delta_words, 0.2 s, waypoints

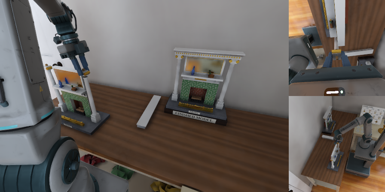R -272 221 578, 19 98 -8, 40 0 92, 27. Base. Camera 525, -1 52 85, 100 2 0

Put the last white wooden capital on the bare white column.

R down 6 close 10
